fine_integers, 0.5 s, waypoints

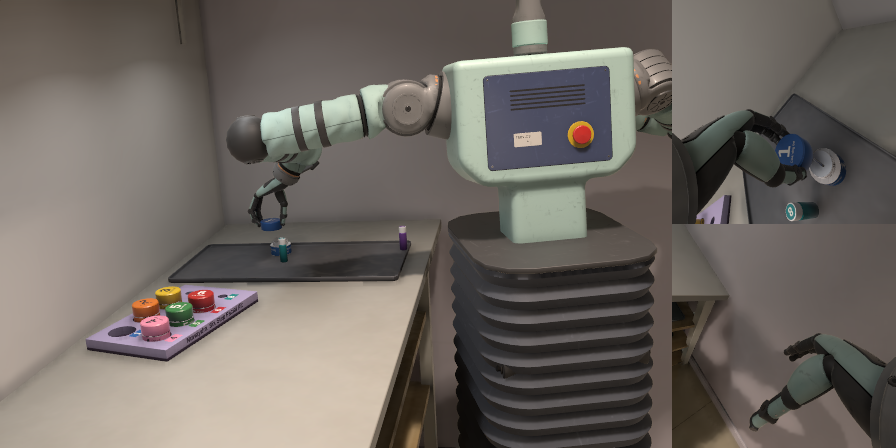R 380 -136 164, 0 0 -100, 100 0 0, 81, tips 13 -10 103, 18 89 104, 3 90 105. L 385 525 89, 0 0 -100, -34 -94 0, 41, tips 13 -14 105, 20 -67 105, 4 -67 105. Base. Camera -1448 458 544, 97 -4 -25, -7 -99 -8
38006,-13638,16396,-22216,-22186,75,8060,1270,-1036,10330,1780,8899,10427,342,8964,10528,38467,52539,8923,-30897,5488,55,4118,1327,-1351,10460,2034,-6741,10522,447,-6718,10524,0,0,0

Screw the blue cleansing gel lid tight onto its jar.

37869,-13626,16328,-22201,-22185,83,8060,1258,-1031,10331,1784,8896,10429,337,8961,10529,39193,51117,8553,-31060,4543,69,2663,1697,-5254,8951,1821,-4564,10026,435,-4526,9823,8,-3,-7
